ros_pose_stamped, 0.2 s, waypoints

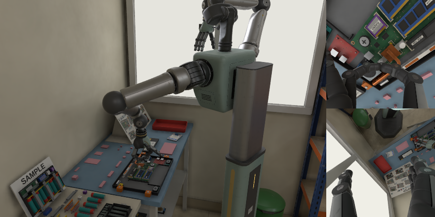R 292 -179 603, 0 0 -100, 0 100 0, 126, tips 0 -75 145, 23 74 147, 0 74 147, -23 74 147. L 329 303 29, -1 -3 -100, 35 94 -3, 0, tips 0 9 129, 23 -102 129, 0 -6 131, -23 -103 129. Base. Camera -660 1139 790, 66 -67 -34, -71 -71 0
right_pose: {position: {x: 0.2924, y: -0.1794, z: 0.6029}, orientation: {x: 0.001, y: -1.000, z: -0.001, w: 0.000}}
right_gripper: {position: 0.1261}
right_thumb: {thumb_x: 0.0000, thumb_y: -0.0753, thumb_z: 0.1451}
right_index: {index_x: 0.0230, index_y: 0.0737, index_z: 0.1467}
right_middle: {middle_x: 0.0000, middle_y: 0.0736, middle_z: 0.1467}
right_ring: {ring_x: -0.0230, ring_y: 0.0736, ring_z: 0.1467}
left_pose: {position: {x: 0.3289, y: 0.3025, z: 0.0293}, orientation: {x: -0.178, y: -0.984, z: 0.017, w: 0.003}}
left_gripper: {position: 0.0000}
left_thumb: {thumb_x: 0.0000, thumb_y: 0.0093, thumb_z: 0.1294}
left_index: {index_x: 0.0230, index_y: -0.1025, index_z: 0.1293}
left_middle: {middle_x: 0.0000, middle_y: -0.0058, middle_z: 0.1309}
left_ring: {ring_x: -0.0230, ring_y: -0.1030, ring_z: 0.1288}
base: {forward: 0.0000, left: 0.0000, turn_left: 0.000}

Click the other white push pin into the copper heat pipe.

right_pose: {position: {x: 0.2922, y: -0.1792, z: 0.6029}, orientation: {x: 0.001, y: -1.000, z: -0.001, w: 0.001}}
left_pose: {position: {x: 0.3291, y: 0.3024, z: 0.0212}, orientation: {x: -0.178, y: -0.984, z: 0.018, w: 0.004}}
left_thumb: {thumb_x: 0.0000, thumb_y: 0.0079, thumb_z: 0.1290}
left_index: {index_x: 0.0230, index_y: -0.1010, index_z: 0.1310}
left_middle: {middle_x: 0.0000, middle_y: -0.0023, middle_z: 0.1294}
left_ring: {ring_x: -0.0230, ring_y: -0.1015, ring_z: 0.1304}
base: {forward: 0.0000, left: -0.0001, turn_left: 0.000}
